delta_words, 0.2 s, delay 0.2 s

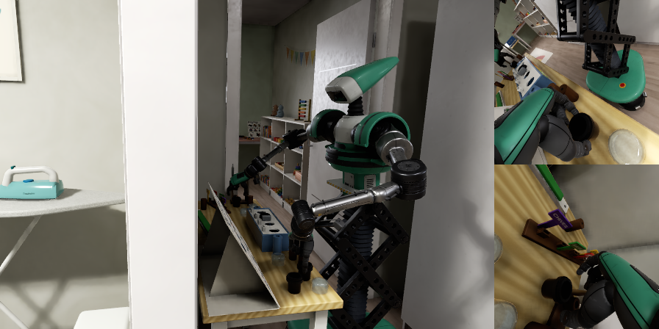R -41 477 1755, -4 87 49, -100 0 -7, 46, tips 15 5 124, 15 89 125, 6 44 74, -10 40 66, -21 40 59. L 196 497 1009, 0 100 -1, -18 -1 -98, 30, tips 15 -14 125, 15 -75 126, 6 -43 74, -10 -41 66, -21 -39 60. Base. Camera 549, 0 18 98, 100 -3 0

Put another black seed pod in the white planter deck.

R right 0 open 1t500500500i500500500m500500500r500500499l500500500 L left 15 up 53 away 57 cw 5 close 17t501481497i502517497m500500495r500500495l501499496 B500500500
